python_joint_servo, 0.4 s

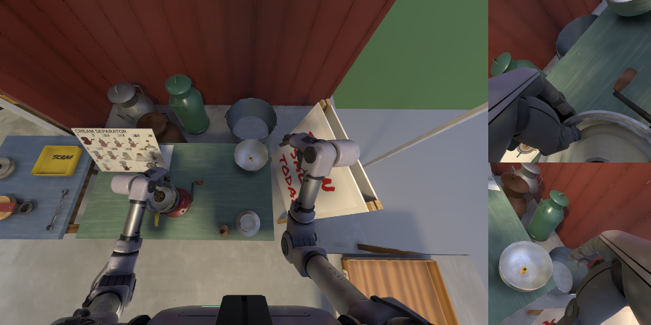R joints 15 -8 123 10 -105 -25, 480 -189 394, 0 0 -100, 87 50 0, 96, tips 15 -12 123, 26 105 124, 5 106 125, -16 106 122, -40 102 103. L joints -6 26 105 30 -73 -10, 409 383 209, -20 6 -98, -94 27 21, 0, tips 15 -41 124, 21 -53 125, 5 -53 125, -12 -43 56, -28 -40 51. Torso joints 619. Base. Head 0 69. Camera 216 0 987, 36 0 -93, 0 -100 0
right.servo_j([0.255, -0.141, 2.143, 0.178, -1.828, -0.432])
right.gripper.move(0.096)
right.move_thumb(0.015, -0.012, 0.123)
right.move_index(0.026, 0.105, 0.124)
right.move_middle(0.005, 0.106, 0.125)
right.move_ring(-0.016, 0.106, 0.122)
right.move_little(-0.040, 0.102, 0.103)
left.servo_j([-0.106, 0.459, 1.838, 0.532, -1.274, -0.172])
left.gripper.move(0.000)
left.move_thumb(0.015, -0.041, 0.124)
left.move_index(0.021, -0.053, 0.125)
left.move_middle(0.005, -0.053, 0.125)
left.move_ring(-0.012, -0.043, 0.056)
left.move_little(-0.028, -0.040, 0.051)
torso.move(0.619)
base.move(0.000, 0.000, 0.000)
head.move(0.000, 1.200)

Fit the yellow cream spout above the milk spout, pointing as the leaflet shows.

left.servo_j([-0.110, 0.456, 1.824, 0.540, -1.252, -0.204])
left.move_thumb(0.022, -0.078, 0.101)
left.move_index(0.019, -0.034, 0.115)
left.move_middle(0.005, -0.034, 0.113)
head.move(-0.002, 1.200)
